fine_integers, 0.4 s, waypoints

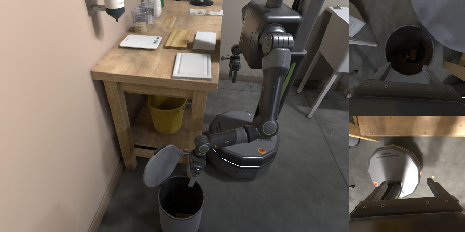R 106 -221 578, 0 20 -98, -3 -98 -20, 110. L 436 530 477, 22 22 -95, 2 -98 -22, 88. Camera 511 1123 1418, 1 -74 -67, -100 -1 0
10596,-22134,57791,-29430,471,17,11000,43636,53013,47691,-28994,121,-3262,8750

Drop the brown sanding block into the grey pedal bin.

10602,-22122,57791,-29428,469,-4,11000,43626,52958,47879,-29007,132,-3265,8750
